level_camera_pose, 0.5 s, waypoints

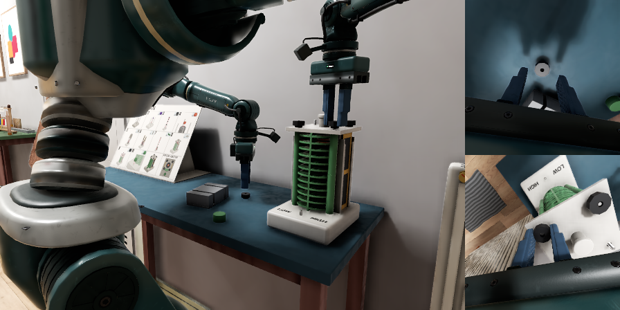R 214 39 617, 0 100 1, -52 -1 86, 24. L 39 234 843, 0 100 -1, -14 -1 -99, 46. Base. Camera 285, 0 18 98, 100 0 0
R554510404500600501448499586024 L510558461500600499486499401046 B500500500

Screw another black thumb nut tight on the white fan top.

R553510404500600500537500593000
